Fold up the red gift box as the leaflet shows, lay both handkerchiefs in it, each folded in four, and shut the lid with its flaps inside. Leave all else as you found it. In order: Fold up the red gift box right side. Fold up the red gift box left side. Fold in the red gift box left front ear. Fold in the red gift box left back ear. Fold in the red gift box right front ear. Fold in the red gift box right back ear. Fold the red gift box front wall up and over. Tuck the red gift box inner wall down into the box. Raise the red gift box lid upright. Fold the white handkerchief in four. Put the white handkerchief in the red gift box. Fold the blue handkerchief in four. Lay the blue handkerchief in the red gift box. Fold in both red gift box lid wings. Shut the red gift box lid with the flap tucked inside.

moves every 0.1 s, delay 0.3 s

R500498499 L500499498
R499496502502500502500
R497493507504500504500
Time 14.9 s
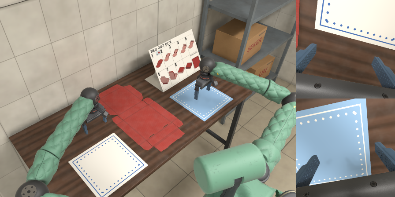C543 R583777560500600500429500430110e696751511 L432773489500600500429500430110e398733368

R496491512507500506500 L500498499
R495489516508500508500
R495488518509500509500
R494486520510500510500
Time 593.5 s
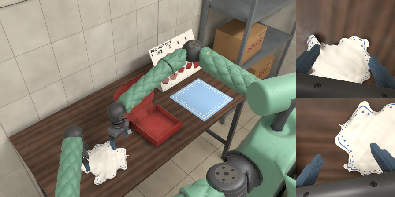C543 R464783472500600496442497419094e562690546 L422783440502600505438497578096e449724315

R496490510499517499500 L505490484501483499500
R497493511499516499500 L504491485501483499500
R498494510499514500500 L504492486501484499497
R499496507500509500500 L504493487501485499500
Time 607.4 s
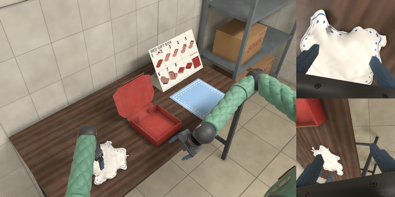C543 R536768448454585524559550437091e646722527 L434795447500600500421500561100e454720322

L501507499
L501504500
L504504500500498500500
L507504499500495500497
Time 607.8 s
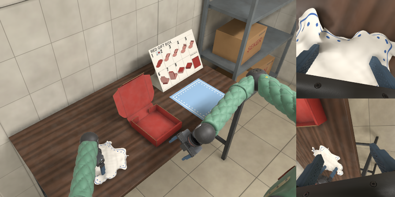C543 R536768448454585524559550437091e645722527 L434805447500600500421500561100e455724324

L510504499500493500509
L512504498500492500490
L513505498500490500500
L514505497500489500500
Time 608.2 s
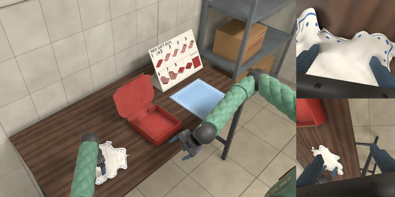C543 R536768448454585524559550437091e645723527 L435805447500600500419500559100e456725324

L516505497500488500509
L517505497500488500500
L519505498500487500500e502505504
L519505498500485500500
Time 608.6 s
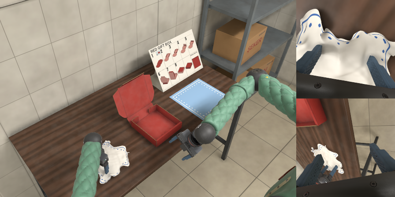C543 R536768448454585524559550437091e645723527 L439805446500600500412500548090e456726323

L520505498500485500500
L521505497500484500500
L522505497500484500500
L522505497500483500500
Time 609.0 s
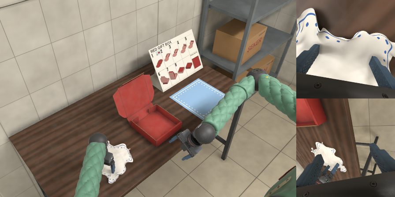C543 R536768448454585524559550437091e646722527 L445805446500600500405500531099e456726321

L523505497500483500500
L523505497500482500500
L523505497500482500500
L523505497500482500500e502506505
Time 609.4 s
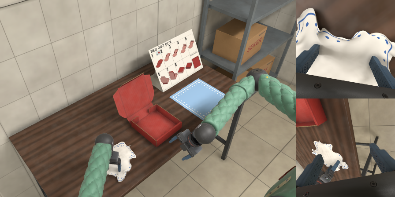C543 R536768448454585524559550437091e646722527 L452805445500600500400500509099e456728320

L524505497499482500500e502506505
L523505497499483500500e503509505
L524505497500482500500
L523505497500482500500
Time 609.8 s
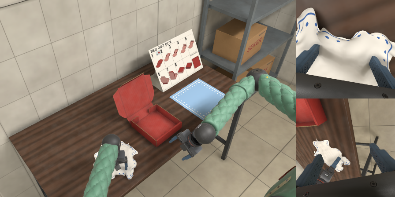C543 R536768448454585524559550437091e646722527 L460805444500600501401500484099e457730319

L523505497500482500500
L522505497500483500500
L522505497499484500500
L521505497499484500500
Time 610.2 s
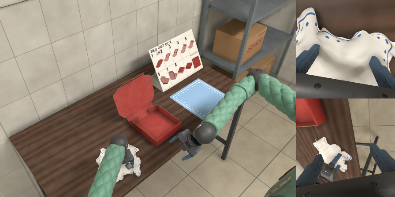C543 R536768448454585524559550437091e646722527 L469805444500600501408500460099e457732318

L521505498500485500500
L520505498500486500500
L519505497500488500500
L518505497499491500500
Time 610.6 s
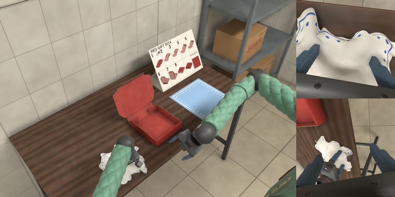C543 R536768448454585524559550437091e646722527 L476805443500600500420500441099e458735318

L517505497
L516505498e502504506
L515505498500500500500
L514505498
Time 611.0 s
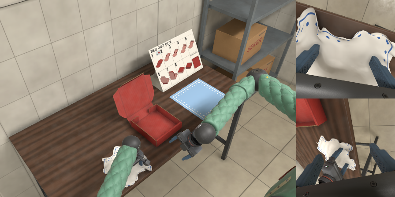C543 R536768448454585524559550437091e646722527 L483805442499600501431500428099e459737318

L512505498
L510505498
L507505498
hold
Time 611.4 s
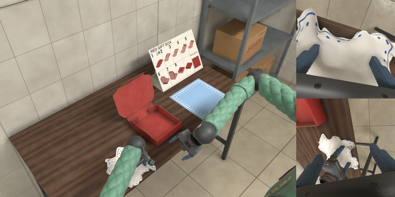C543 R536768448454585524559550437091e646722527 L488805442499600501432500427099e459737319

hold
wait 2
L504505497
L506505495
L507505494
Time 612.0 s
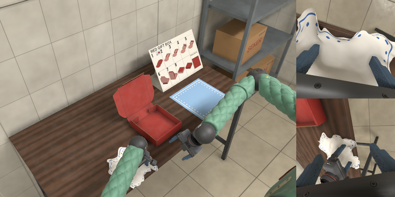C543 R536768448454585524559550437091e646722527 L490805442500600501432500427099e459738319

L506505494
hold
hold
hold
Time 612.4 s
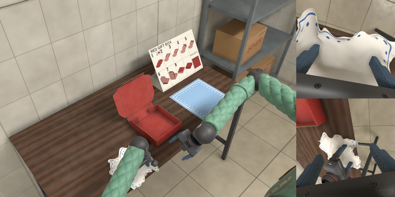C543 R536768448454585524559550436091e646722527 L491805441499600501432500427099e460738319

hold
hold
R500499499
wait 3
L502501498
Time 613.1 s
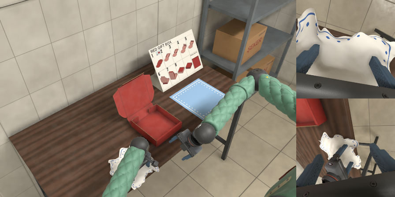C543 R536768448454585524559550437091e645722527 L491805440499600501432500427099e460738318

L503496498
L503487497
L503477497500501501496
L503476494501505503497
L503481492502509506494
L501485490503512508500e496489494
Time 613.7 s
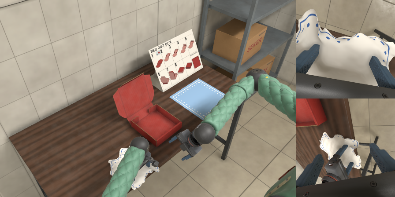C543 R535768448454585524559550436091e645722527 L492804440500600500432500427099e459737318

R501500499500500500495 L501485490503513508495e496489493
R499504497502500502500 L501486490503513508500e496489492
R498508494504500504491 L501487490503514509496
R498511492505500505500 L501488490503514509500
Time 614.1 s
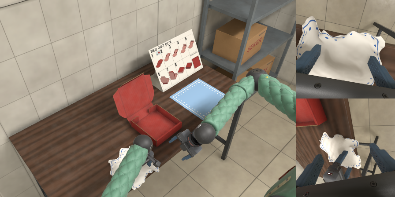C543 R536768448454585524559550437091e645722527 L492795437493600503424497435093e458733315

R498510492506500505496 L502488490504514509496
R498510493506500506500 L502489490504514509500
R497511492506500506496 L502489490504515510496
R497512492506500506500 L502490490503516510500
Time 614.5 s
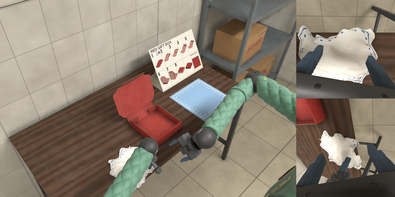C543 R535771446450582528557555439082e643726526 L492790433482598510414489451085e456728310

R497511493506500506495 L502491491503515509496
R497512493506500506500 L503493491504516509500
R497512493507500506495 L503495491504516510496
R497511494507500506500 L503496491504515511500e500494485
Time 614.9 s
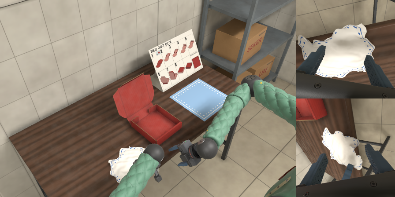C543 R533776443444575535552565444074e639731523 L493786428472594521407479469077e455725303

R497511494507500506496 L502496491504515512497
R497511494506500506500 L503498491503514513500
R496511494507500507495 L503500490503513514497
R496511495507500507500 L504501490503512515500
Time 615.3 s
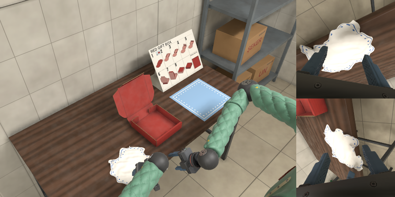C543 R531781440438566542546574451064e636736520 L493785425465588533406467489069e456722296

R496511496507500507495 L504503489503512515500
R497511497507500506500e492508493 L503504490503512515500
R497511497507500506500e491507493 L504505490503512515495
R496510497507500507500e491508493 L504507490503512515500
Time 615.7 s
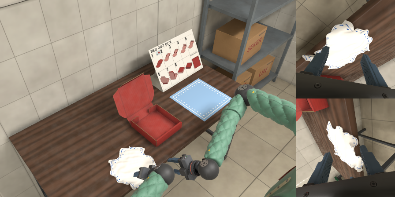C543 R529786438432556547539582458055e632742517 L494785421456578544414449505063e456722289

R497510496507500507500 L504508490503512515497
R497510497507500506500 L504508492503512515500
R496510498506500506500 L505509492503512515497
R496510498506500506500 L504509493503512515500e504502488
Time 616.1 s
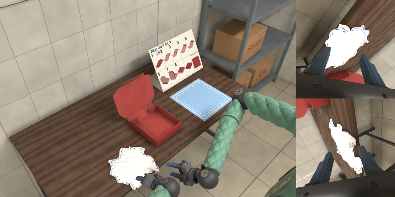C543 R527791436428545553531589467050e629746514 L495787416449566555429432516058e458723282

R496509499507500507497 L504510495503512515500
R496508499507500507500 L504510497503512514500
R496509499507500506500 L504510497503511514496
R497508499506500506500e490505493 L502509498504509514500
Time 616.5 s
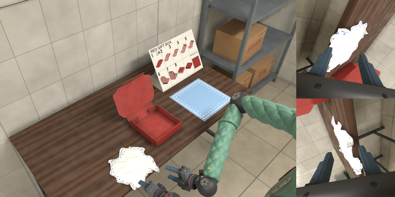C543 R525796435424533556523594475050e626750511 L496791413447552567448418524052e460725276

R497508500506500506500 L501509500505507513500
R496507500506500506500 L500509502508504512500
R496507500506500505500 L500511503511502512500
R497506500506500505500e497509493 L500512503512501511500e504520510
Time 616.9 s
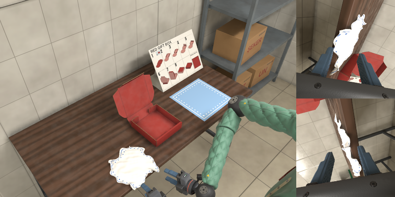C543 R523800435422520559514598485047e623753508 L497796412449538577470408526048e462728272

R497506501506500505500e502513492 L499512503512500511497
R497507501505500505500e505516492 L498512504512500511497
R498506501505500505500e505515493 L499511504510500510500
R499503501e503510495 L500507503507500506500
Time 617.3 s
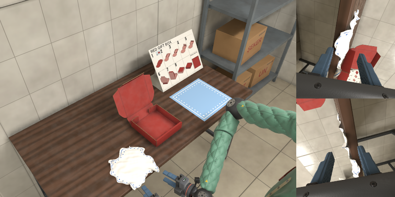C543 R521803435421509560506600493047e621755506 L497801413447519583487402514048e464735273

hold
hold
hold
hold
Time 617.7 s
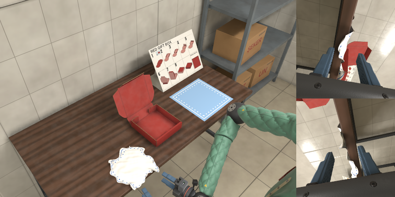C543 R519806435420500560500600500047e623761503 L496806415446500584500400500045e466742278

hold
hold
hold
R502499501
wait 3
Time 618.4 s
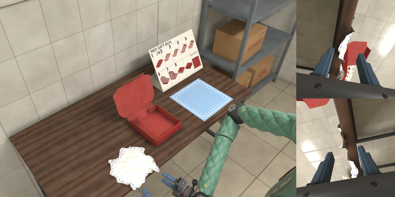C543 R519806435420500560500600500047e623761503 L496806415446500584500400500045e466742278

R496498504 L497499504
R491498509 L492499509
R488497511 L490498511
R489498510e495494501 L490498510
